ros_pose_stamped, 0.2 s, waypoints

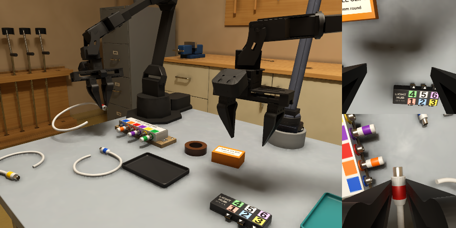R 309 -442 100, 6 24 -97, 97 -26 0, 13. L 290 6 109, 2 1 -100, 1 100 1, 66. Camera 787 218 315, -74 -61 -29, -64 77 0
right_pose: {position: {x: 0.3086, y: -0.4418, z: 0.1005}, orientation: {x: -0.787, y: -0.604, z: -0.098, w: 0.076}}
right_gripper: {position: 0.0126}
left_pose: {position: {x: 0.2897, y: 0.0060, z: 0.1089}, orientation: {x: 0.007, y: 1.000, z: 0.003, w: 0.011}}
left_gripper: {position: 0.0660}

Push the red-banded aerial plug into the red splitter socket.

right_pose: {position: {x: 0.3079, y: -0.4288, z: 0.1055}, orientation: {x: -0.670, y: -0.732, z: -0.082, w: 0.090}}
right_gripper: {position: 0.0026}
left_pose: {position: {x: 0.2897, y: 0.0061, z: 0.1089}, orientation: {x: 0.008, y: 1.000, z: 0.004, w: 0.011}}
